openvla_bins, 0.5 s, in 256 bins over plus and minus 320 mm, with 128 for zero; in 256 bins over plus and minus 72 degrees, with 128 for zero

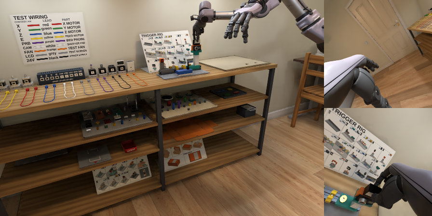R 241 -474 1499, 6 90 44, -19 -42 89, 7, tips 15 30 124, 22 60 125, 5 45 63, -12 43 55, -28 40 51. L 297 -276 850, -12 97 21, 79 -3 62, 96, tips 15 12 123, 26 -105 124, 5 -106 125, -16 -106 122, -40 -102 103. Base. Camera 1236, -5 -92 -39

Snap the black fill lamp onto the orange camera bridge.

128 128 128 128 128 128 48 127 119 130 129 138 130 128 128 129 128 128 129 128 128 129 128 128 128 128 128 128 255 128 128 128 128 128 128 128 128 128 128 128 128 128 128 128 128 128 128
